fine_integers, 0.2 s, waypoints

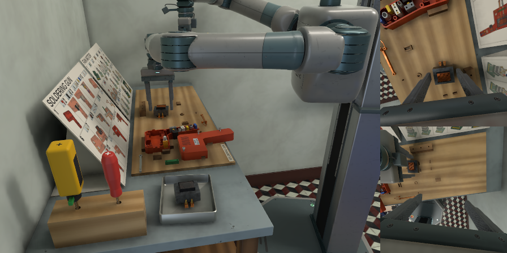R 556 -206 220, 0 0 -100, 0 -100 0, 128. L 647 -30 49, -1 0 -100, 99 15 -1, 76. Base. Camera 367 1041 475, 13 -89 -43, -99 -13 -3
55573,-20569,21972,-31409,-48,30,12800,64677,-2990,4938,-20431,-23756,61,7579,0,0,0

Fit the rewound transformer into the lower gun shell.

55579,-20614,21955,-31411,-47,45,12800,64686,-3087,4430,-20444,-23781,43,7579,13,-2,-4
